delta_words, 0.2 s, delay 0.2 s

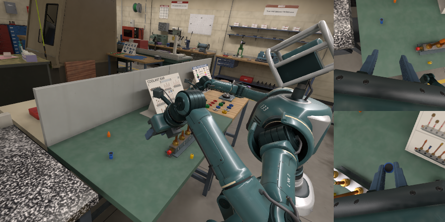R 124 417 1022, -65 76 -5, -9 -2 100, 20. L -5 321 510, -38 78 49, 80 1 60, 50. Base. Camera 586, 4 42 91, 99 -10 0

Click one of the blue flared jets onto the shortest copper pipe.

R right 9 up 55 near 82 cw 11 close 20 L right 0 B500500500
